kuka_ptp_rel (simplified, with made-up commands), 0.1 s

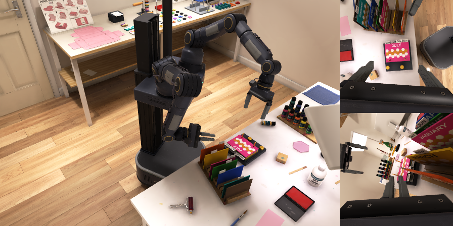R joints 38 58 -30 119 99 92 53, 385 -323 881, 84 50 -21, 9 -51 -86, 10. L joints -35 67 -7 53 9 64 81, 536 -174 997, -7 -33 -94, -80 59 -14, 110. Torso joints 570. Base. Camera 623 -1262 1826, -35 69 -64, 89 45 0

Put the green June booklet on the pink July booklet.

R: PTP_REL {A1 -1.56, A2 -2.17, A3 -2.67, A4 -2.52, A5 -3.14, A6 -0.72, A7 -0.24}
L: PTP_REL {A1 -0.03, A2 -0.06, A3 -0.01, A4 -0.06, A5 0.00, A6 0.11, A7 0.04}
SET_torso({t1 -0.9})
